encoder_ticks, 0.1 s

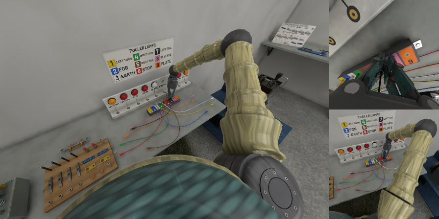R joints 112 40 28 78 -38 -63 -133, 775 -419 61, -26 23 -94, -66 -75 0, 11. Torso joints 701. Base. Head -26 49. Camera 118 -34 746, 59 -29 -75, -44 -90 0
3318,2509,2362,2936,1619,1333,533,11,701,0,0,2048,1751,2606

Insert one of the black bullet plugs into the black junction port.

3315,2508,2359,2939,1614,1348,537,0,700,0,0,2048,1753,2606
